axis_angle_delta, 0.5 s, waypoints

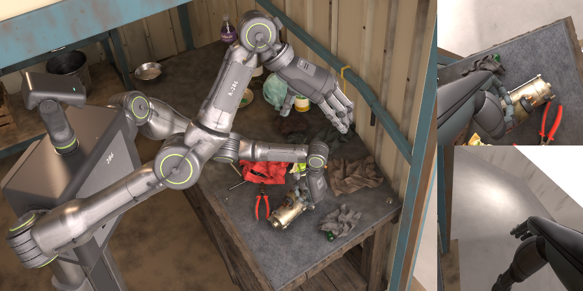R 704 97 907, 0 0 -100, 100 0 0, 114, tips 18 -13 147, 25 124 148, 5 125 149, -15 125 145, -33 123 122. L 546 505 101, -65 19 -73, -66 32 68, 0, tips 21 -45 127, 22 -65 129, 8 -53 75, -12 -51 67, -26 -50 61. Camera 902 -801 1727, -32 64 -70, 94 33 -13

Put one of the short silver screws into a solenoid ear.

right position: 0.0 0.0 0.0; rotation: 0.85 -0.52 0.04 0.1
left position: 0.6 -0.1 -0.4; rotation: 0.04 0.99 0.11 9.7; thumb: 0.0 -0.8 -0.4; index: 0.1 0.8 -0.4; middle: 0.0 0.0 0.1; ring: 0.0 0.0 0.0; little: 0.0 0.0 0.0
